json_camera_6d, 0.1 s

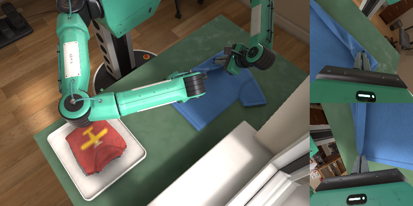R 52 -57 960, -35 1 94, 54 82 20, 4. L 266 -176 981, -44 -10 89, 40 -91 9, 4. Base. Camera 846, -3 -50 -87
{"right": {"position": [0.052, -0.057, 0.960], "rotation": [0.766, -0.574, 0.292, 0.539, 0.819, 0.195], "gripper": 0.004}, "left": {"position": [0.266, -0.176, 0.981], "rotation": [-0.807, -0.393, -0.441, 0.397, -0.914, 0.087], "gripper": 0.004}, "base": [0.000, 0.000, 0.000]}

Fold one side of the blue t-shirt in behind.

{"right": {"position": [0.053, -0.054, 0.961], "rotation": [0.766, -0.572, 0.293, 0.524, 0.820, 0.230], "gripper": 0.000}, "left": {"position": [0.272, -0.164, 0.986], "rotation": [-0.792, -0.385, -0.473, 0.406, -0.912, 0.063], "gripper": 0.000}, "base": [0.000, 0.000, 0.000]}
